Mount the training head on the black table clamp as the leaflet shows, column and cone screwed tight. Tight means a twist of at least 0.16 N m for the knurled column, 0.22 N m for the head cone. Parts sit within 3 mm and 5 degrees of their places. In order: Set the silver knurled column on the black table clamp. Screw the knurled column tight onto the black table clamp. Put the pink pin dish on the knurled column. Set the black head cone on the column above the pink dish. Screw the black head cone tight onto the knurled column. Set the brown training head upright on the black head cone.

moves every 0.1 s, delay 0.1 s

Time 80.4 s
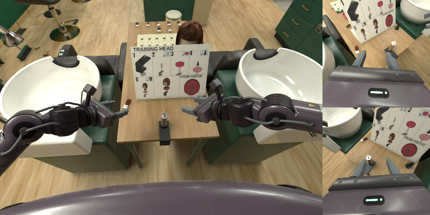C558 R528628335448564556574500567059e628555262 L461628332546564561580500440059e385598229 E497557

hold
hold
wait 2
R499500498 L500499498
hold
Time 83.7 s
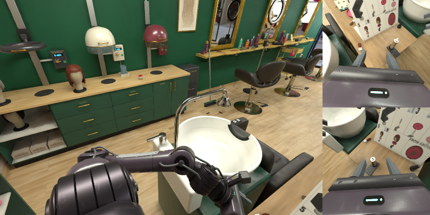C532 R604637250527564572593500464059e583564130 L571637309575565486482500402059e444606332 E560532

B483549525
B481554528
B479557531
B478559532
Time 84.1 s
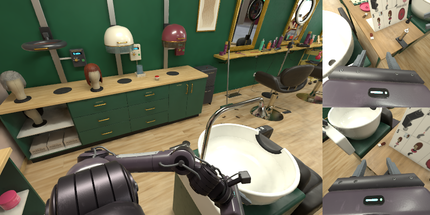C533 R605637249527565571593500464059e586564124 L571637308575564486482500402059e449606328 E560532

B478561533
B478561533
B478559532
B479556529
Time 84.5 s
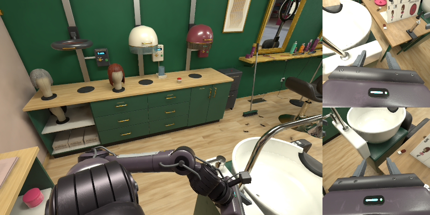C533 R605637249527565571593500464059e585564127 L572637307575564486482500402059e446606329 E560532

B482551527
B484544524
B487537520
B490529515
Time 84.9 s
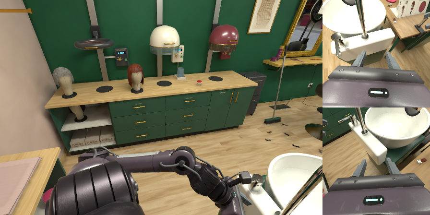C533 R605637248528565571593500464059e586564127 L572637307575564486482500402059e447607329 E560532

B494520510
B497510506
B499504501
B499506496
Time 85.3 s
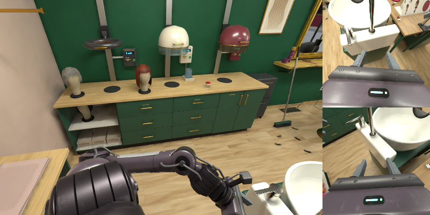C533 R605637249527565571593500464059e585564127 L572637307575564486482500402059e447607329 E560532

B499513490
B499521486
B499528482
B498534478
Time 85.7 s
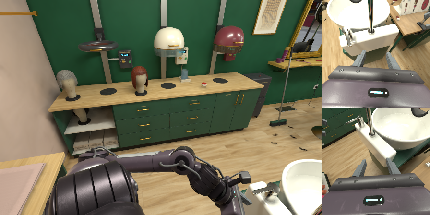C532 R604637250527564571593500464059e584564129 L571637308575564486482500402059e445606331 E560532

B498540474
B498545470
B498550467
B498553464
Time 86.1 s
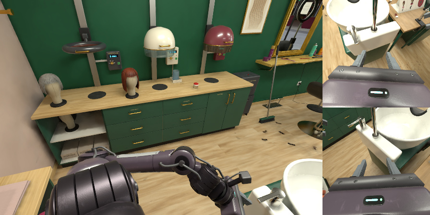C533 R605637249527564571593500464059e588564127 L572637308575564486482500402059e446607328 E560532

B499557462
B499560460
B498563458
B498565457
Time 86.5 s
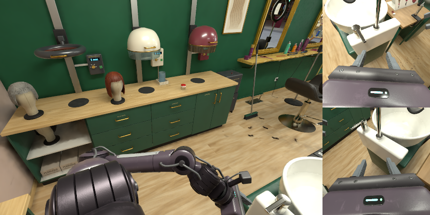C533 R605637249527564571593500464059e585564128 L572637308575564486482500402059e446607330 E560532

B498565457
B499565457
B499564457
B498563458
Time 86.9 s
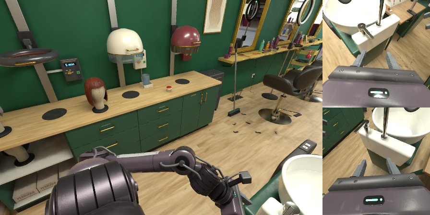C533 R605637249527564571593500464059e585564128 L572637308575564486482500402059e447607330 E560532

B498561459
R499499499 B498558461
B498554464
B498550467
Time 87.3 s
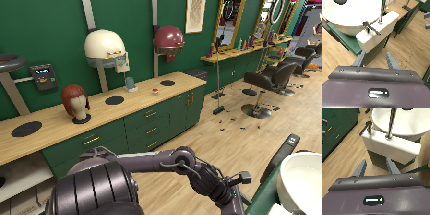C533 R605637249527565571593500464059e586564128 L572637308575564486482500402059e447607330 E560532

B499545470
B499540473
B499534477
B498528481
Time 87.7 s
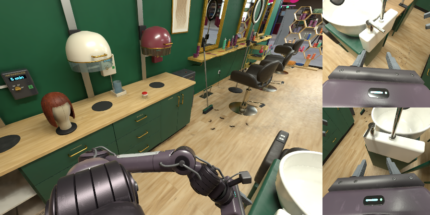C533 R605637249527565571593500464059e585564127 L572637308575564486482500402059e447607329 E560532

B499521486
B499514491
B499507495
B500503497
